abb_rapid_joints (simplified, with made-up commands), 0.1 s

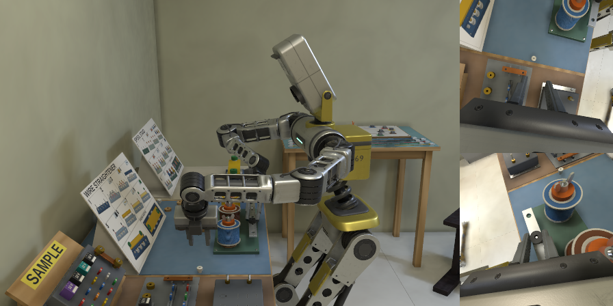R joints 81 21 -103 129 -141 51 53, 303 102 78, 23 67 -71, 94 -33 0, 24. L joints 90 57 -86 60 -67 97 -94, 501 380 147, -7 -41 -91, -99 17 0, 35. Torso joints 363. Base. Camera 555 1540 733, -12 -95 -28, -99 13 -2
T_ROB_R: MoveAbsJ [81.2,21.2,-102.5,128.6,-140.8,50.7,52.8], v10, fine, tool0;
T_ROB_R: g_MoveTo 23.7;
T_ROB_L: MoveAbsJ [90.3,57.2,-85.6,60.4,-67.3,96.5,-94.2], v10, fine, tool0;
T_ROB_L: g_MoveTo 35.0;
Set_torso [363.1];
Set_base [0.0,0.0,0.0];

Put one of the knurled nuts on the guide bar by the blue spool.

T_ROB_R: MoveAbsJ [80.6,21.2,-102.8,128.3,-141.6,50.6,52.7], v30, fine, tool0;
T_ROB_R: g_MoveTo 38.7;
Set_base [0.1,-0.1,0.0];
